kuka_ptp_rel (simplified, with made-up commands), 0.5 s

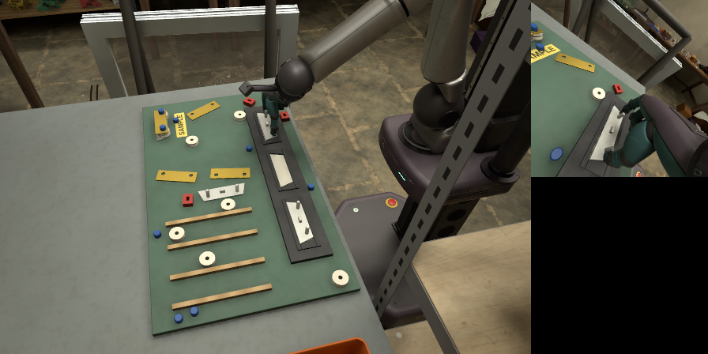R joints 1 15 0 112 -45 58 116, 456 -122 45, 6 0 -100, 0 -100 0, 48, tips 15 4 124, 15 90 125, 6 45 63, -10 42 56, -22 42 51. Torso joints 507. Base. Camera 655 669 737, -15 -65 -75, -97 23 1

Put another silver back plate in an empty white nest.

PTP_REL {A1 -0.05, A2 0.50, A3 -0.02, A4 -0.36, A5 0.17, A6 0.25, A7 -0.28}
GRIP(33.1)
